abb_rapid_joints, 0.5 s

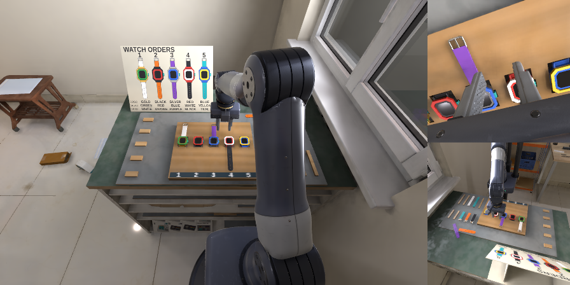R joints -12 45 74 0 62 13, 564 111 928, -1 0 -100, -2 -100 0, 38. Torso joints 503. Base. Head 0 52. Camera 17 154 1522, 62 0 -79, 0 -100 0
MoveAbsJ [-12.3,44.7,73.7,0.3,62.0,13.2], vmax, fine, tool0;
g_MoveTo 37.9;
Set_torso [503.2];
Set_base [0.0,0.0,0.0];
Set_head [0.1,51.9];

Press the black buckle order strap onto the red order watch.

MoveAbsJ [2.8,44.0,75.0,0.0,61.4,-1.7], vmax, fine, tool0;
Set_head [0.0,51.9];
